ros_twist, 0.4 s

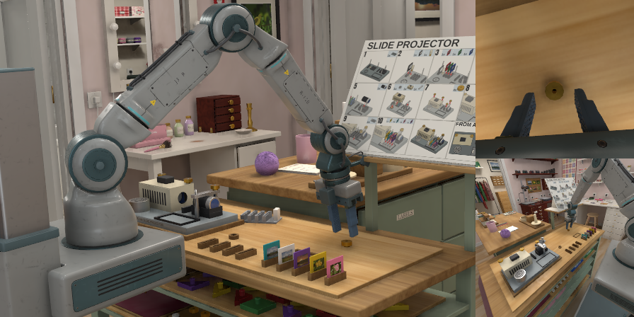R 567 -255 53, 17 -5 -98, -25 -97 0, 47. Base. Camera -792 -1128 505, 74 65 -17, 65 -75 -5

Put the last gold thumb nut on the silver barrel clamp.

twist: {linear: {x: 0.010, y: -0.002, z: -0.057}, angular: {x: 0.01, y: -0.01, z: -0.01}}
gripper: {position: 0.047}
cmd_vel: {linear: {x: 0.000, y: 0.000}, angular: {z: 0.000}}
